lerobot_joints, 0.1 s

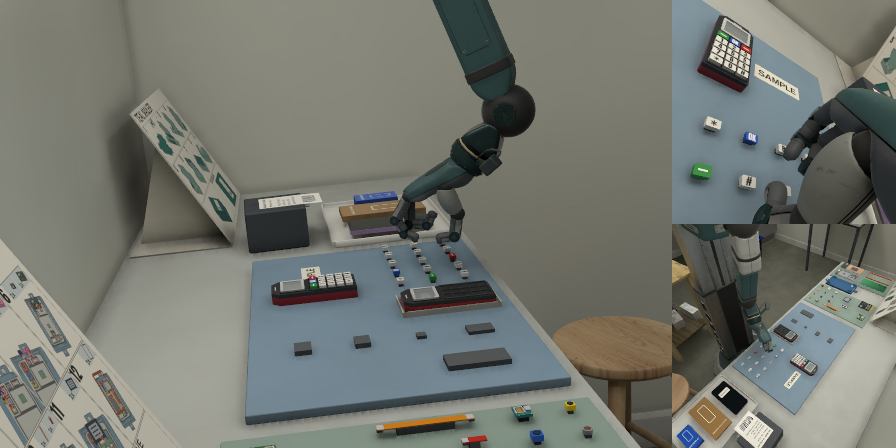R joints 16 90 111 -62 1, 426 -89 855, 7 -1 -100, 95 -29 7, 13, tips 17 27 106, 17 67 108, 6 43 74. Torso joints 951. Camera 462 1191 1249, 8 -96 -26, -99 -5 -9
{"j1.pos": 16.1, "j2.pos": 89.6, "j3.pos": 111.2, "j4.pos": -61.9, "j5.pos": 0.9, "grip.pos": 14, "thumb_x.pos": 17.1, "thumb_y.pos": 26.8, "thumb_z.pos": 106.0, "index_x.pos": 17.2, "index_y.pos": 67.2, "index_z.pos": 107.8, "middle_x.pos": 6.3, "middle_y.pos": 43.2, "middle_z.pos": 74.0, "t1.pos": 950.7}

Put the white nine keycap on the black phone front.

{"j1.pos": 24.8, "j2.pos": 89.1, "j3.pos": 110.5, "j4.pos": -60.0, "j5.pos": 0.7, "grip.pos": 14, "thumb_x.pos": 17.1, "thumb_y.pos": 26.5, "thumb_z.pos": 106.1, "index_x.pos": 17.6, "index_y.pos": 67.7, "index_z.pos": 107.1, "middle_x.pos": 6.3, "middle_y.pos": 43.3, "middle_z.pos": 74.2, "t1.pos": 950.8}
